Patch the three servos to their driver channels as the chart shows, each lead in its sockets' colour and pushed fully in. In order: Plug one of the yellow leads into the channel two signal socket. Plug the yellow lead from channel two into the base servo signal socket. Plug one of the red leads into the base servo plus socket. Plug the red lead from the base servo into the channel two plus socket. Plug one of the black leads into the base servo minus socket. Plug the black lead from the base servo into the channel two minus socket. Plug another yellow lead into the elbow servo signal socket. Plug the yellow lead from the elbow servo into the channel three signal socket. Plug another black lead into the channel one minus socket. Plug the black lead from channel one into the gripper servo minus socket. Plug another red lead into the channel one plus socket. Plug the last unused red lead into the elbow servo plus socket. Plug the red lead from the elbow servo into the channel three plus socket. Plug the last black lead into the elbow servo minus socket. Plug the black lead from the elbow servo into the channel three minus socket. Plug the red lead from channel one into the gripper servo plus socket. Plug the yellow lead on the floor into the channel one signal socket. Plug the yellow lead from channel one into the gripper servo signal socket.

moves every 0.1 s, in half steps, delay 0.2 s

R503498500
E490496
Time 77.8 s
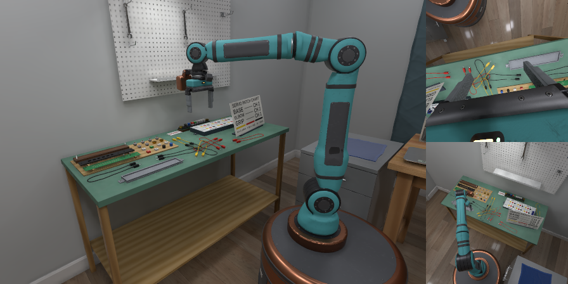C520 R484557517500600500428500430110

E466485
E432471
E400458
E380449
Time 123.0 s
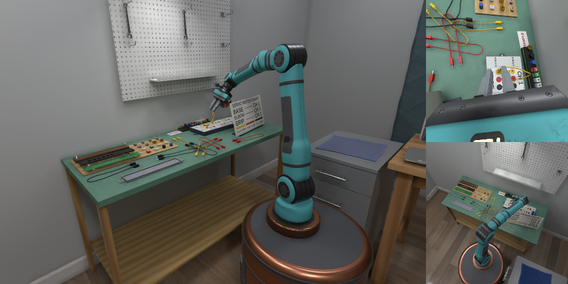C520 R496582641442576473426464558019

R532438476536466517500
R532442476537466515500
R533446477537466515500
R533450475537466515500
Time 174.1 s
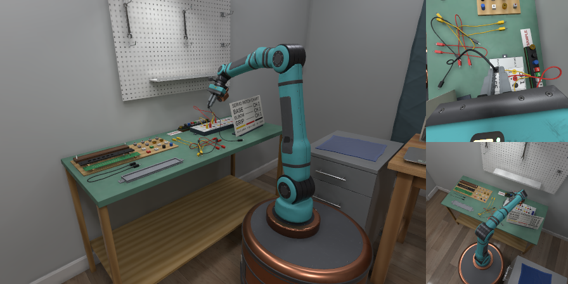C520 R493581643455584470427485567010

R520604542483506491500
R511590520486504491500
R504572507489502494500
R503548500493500496500
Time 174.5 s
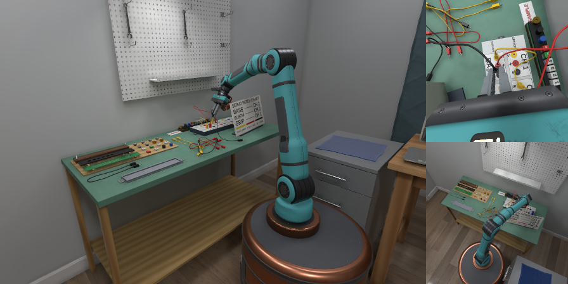C520 R498598653457583464430495572010

R501528499
R501512499499500499500
hold
R500498497
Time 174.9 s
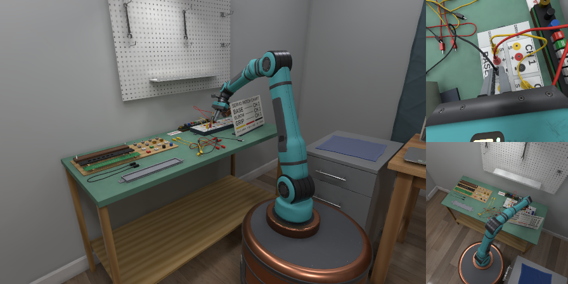C520 R499607654459582461431499572010

hold
hold
hold
hold
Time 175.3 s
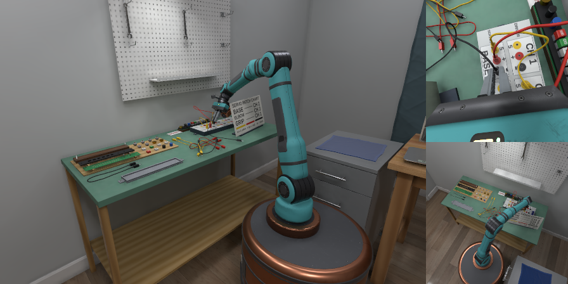C520 R499607654459582461431500572010

R499496496
hold
hold
R497498497
hold
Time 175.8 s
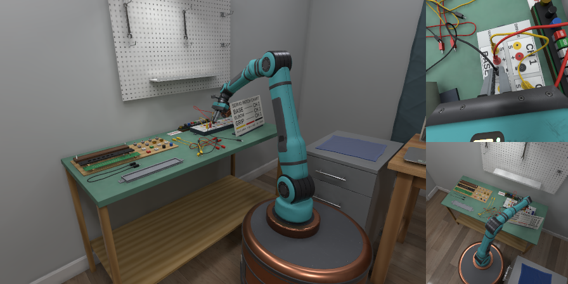C520 R498607654459582461431500572010

hold
hold
hold
hold
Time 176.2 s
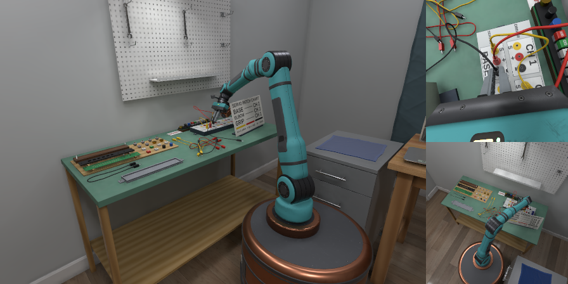C520 R498607654459582461431500572010

hold
R501498499500500500490
R501500499
R501504499501500499500
